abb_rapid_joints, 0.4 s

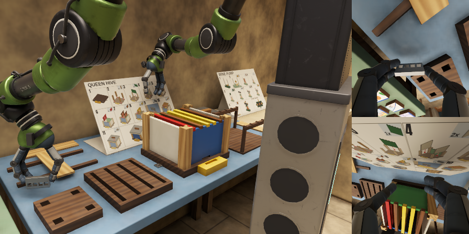R joints 23 24 68 50 -111 78, 560 -314 217, -4 22 -98, -1 -98 -22, 57, tips 0 -38 146, 12 36 146, -12 37 146. L joints 6 22 49 17 -106 35, 495 246 68, -6 9 -99, -78 -63 -1, 51, tips 0 36 145, 12 -29 146, -12 -36 147. Torso joints 815. Base. Camera -187 571 455, 55 -78 -29, -81 -58 3
T_ROB_R: MoveAbsJ [23.5,23.5,68.3,50.3,-110.6,78.3], vmax, fine, tool0;
T_ROB_R: g_MoveTo 57.5;
T_ROB_R: Set_thumb [0.0,-37.9,145.5];
T_ROB_R: Set_index [11.5,36.5,146.4];
T_ROB_R: Set_middle [-11.5,36.9,146.4];
T_ROB_L: MoveAbsJ [5.9,21.7,48.6,16.7,-106.5,34.8], vmax, fine, tool0;
T_ROB_L: g_MoveTo 51.2;
T_ROB_L: Set_thumb [0.0,35.6,145.4];
T_ROB_L: Set_index [11.5,-29.1,146.3];
T_ROB_L: Set_middle [-11.5,-36.3,146.8];
Set_torso [814.9];
Set_base [0.0,0.0,0.0];

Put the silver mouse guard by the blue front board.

T_ROB_R: MoveAbsJ [23.5,23.5,68.4,50.3,-110.7,78.3], vmax, fine, tool0;
T_ROB_R: g_MoveTo 58.4;
T_ROB_R: Set_thumb [0.0,-38.5,145.4];
T_ROB_R: Set_index [11.5,37.4,146.3];
T_ROB_R: Set_middle [-11.5,37.2,146.4];
T_ROB_L: MoveAbsJ [-0.7,11.0,68.2,13.1,-110.6,28.5], vmax, fine, tool0;
T_ROB_L: g_MoveTo 35.8;
T_ROB_L: Set_thumb [0.0,31.0,144.9];
T_ROB_L: Set_index [11.5,-27.6,146.4];
T_ROB_L: Set_middle [-11.5,-28.3,145.9];
